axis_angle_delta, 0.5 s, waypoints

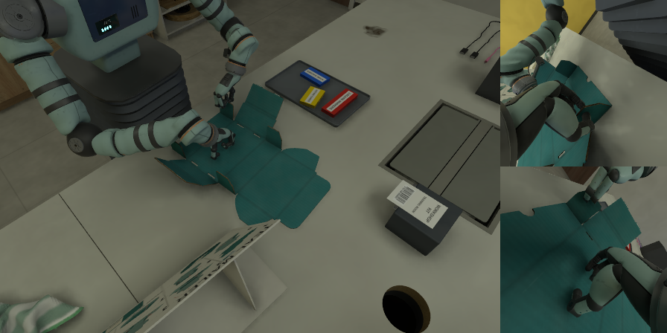R 478 -7 749, 9 -1 -100, 1 100 0, 24, tips 13 14 90, 14 64 90, 5 37 61. L 379 112 792, 8 0 -100, 0 100 0, 0, tips 15 -31 90, 16 -43 92, 6 -37 55. Base. Camera 953 -413 1470, -41 45 -79, 76 65 -3

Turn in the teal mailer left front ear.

right position: 0.0 -0.1 -1.3; rotation: 0.75 0.66 0.04 0.4; gripper: 2.7; thumb: 0.0 -0.1 0.1; index: -0.1 0.2 0.2; middle: 0.0 0.0 0.0
left position: 1.2 -0.9 0.5; rotation: 0.21 -0.98 -0.04 0.5; thumb: 0.2 -1.6 -1.0; index: 0.4 1.6 -1.3; middle: 0.0 0.0 -0.1
base: 0.0 0.0 0.0
